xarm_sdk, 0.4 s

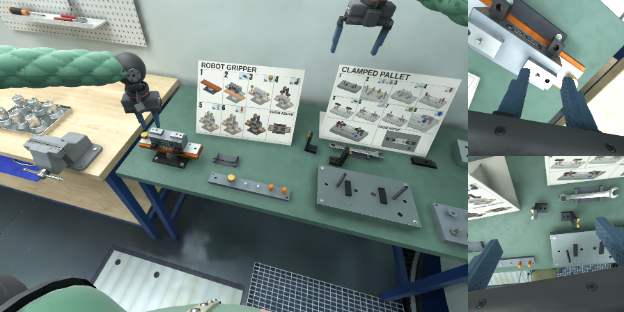R 873 -249 1247, 0 0 -100, 0 -100 0, 110. L 677 392 1027, 0 0 -100, -26 97 0, 38. Base. Head 8 49. Camera 141 14 1550, 64 10 -76, 15 -99 0
right.set_servo_cartesian([872.8, -249.5, 1247.3, 179.9, 0.1, 0.0])
right.set_gripper_position(850)
left.set_servo_cartesian([677.3, 391.7, 1027.3, -179.8, 0.0, -164.9])
left.set_gripper_position(290)
base.move(0.0, 0.0, 0.0)
head.move(8.5, 49.3)

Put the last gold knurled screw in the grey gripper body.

right.set_servo_cartesian([874.0, -249.6, 1247.8, 179.9, 0.0, 0.0])
left.set_servo_cartesian([648.6, 298.1, 1020.7, -179.9, 0.0, -136.2])
left.set_gripper_position(328)
head.move(8.5, 49.2)
